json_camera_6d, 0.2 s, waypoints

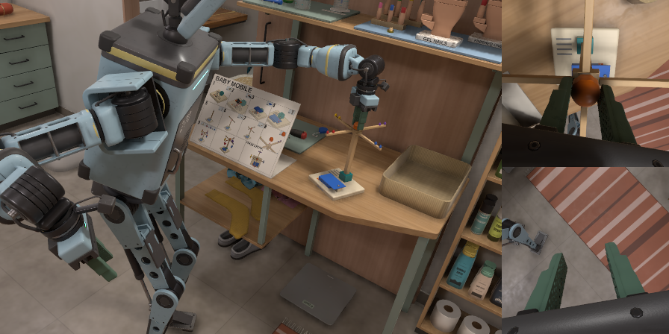R -273 186 823, 35 68 64, 40 51 -76, 42. L 378 -151 1527, -8 85 52, 26 52 -81, 29. Base. Camera 900, 8 -85 -53
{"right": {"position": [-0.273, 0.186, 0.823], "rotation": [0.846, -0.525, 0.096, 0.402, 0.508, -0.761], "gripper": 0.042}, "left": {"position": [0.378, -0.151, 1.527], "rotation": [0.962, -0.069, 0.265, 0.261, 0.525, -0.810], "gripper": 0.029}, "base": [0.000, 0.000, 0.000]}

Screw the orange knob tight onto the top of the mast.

{"right": {"position": [-0.273, 0.186, 0.824], "rotation": [0.845, -0.527, 0.092, 0.402, 0.511, -0.760], "gripper": 0.042}, "left": {"position": [0.378, -0.151, 1.528], "rotation": [0.971, -0.045, 0.234, 0.221, 0.534, -0.816], "gripper": 0.000}, "base": [0.000, 0.000, 0.000]}
